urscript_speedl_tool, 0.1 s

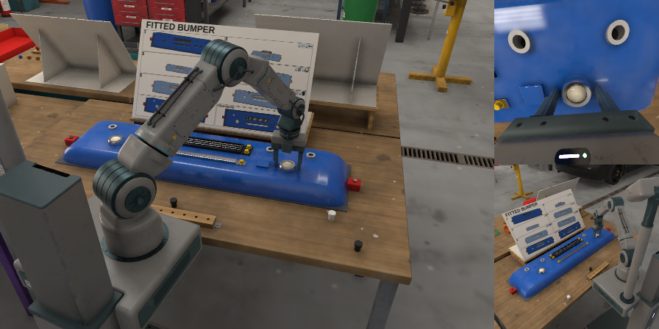R 141 808 1155, 1 100 0, 97 -1 -25, 70. Base. Camera 890, 0 57 82, 100 0 0

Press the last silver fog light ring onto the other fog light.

speedl(in_tool([0.003, 0.001, -0.011, 0.00, 0.00, 0.00]), a=5)
rq_move(94)
set_base([0.000, 0.000, 0.00])
